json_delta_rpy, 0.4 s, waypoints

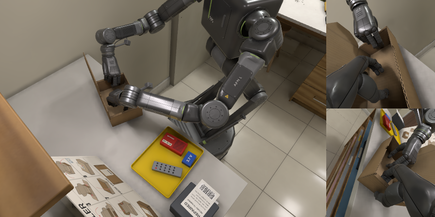R 550 -57 860, 25 2 -97, -12 99 -1, 9, tips 15 32 124, 22 57 124, 6 56 122, -10 43 54, -22 42 50. L 547 88 850, 7 -5 -100, -36 93 -7, 45, tips 14 -17 124, 24 -77 125, 7 -77 125, -10 -40 66, -21 -39 59. Base. Camera 572 712 1664, -20 -55 -81, -94 34 1

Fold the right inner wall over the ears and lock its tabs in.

{"right": {"position": {"x": -0.4, "y": -4.7, "z": 7.1}, "rotation": {"roll": 0.2, "pitch": 1.6, "yaw": -0.4}, "grip": 0.27, "thumb": {"thumb_x": -0.1, "thumb_y": -10.4, "thumb_z": -0.1}, "index": {"index_x": 1.0, "index_y": 12.4, "index_z": 1.0}, "middle": {"middle_x": 0.0, "middle_y": 14.3, "middle_z": 2.0}, "ring": {"ring_x": 0.0, "ring_y": 0.2, "ring_z": 4.4}, "little": {"little_x": 0.0, "little_y": -1.0, "little_z": 3.1}}, "left": {"position": {"x": 0.4, "y": 1.5, "z": 17.1}, "rotation": {"roll": 0.1, "pitch": 0.6, "yaw": 0.0}, "grip": 0.80, "thumb": {"thumb_x": 1.0, "thumb_y": 22.0, "thumb_z": -2.0}, "index": {"index_x": 0.0, "index_y": -9.8, "index_z": 0.3}, "middle": {"middle_x": 0.0, "middle_y": -9.8, "middle_z": 0.2}, "ring": {"ring_x": 0.0, "ring_y": 0.3, "ring_z": -0.3}, "little": {"little_x": 0.7, "little_y": 0.0, "little_z": -0.5}}, "base": {"forward": 0.0, "left": -0.1, "turn_left": 0.0}}
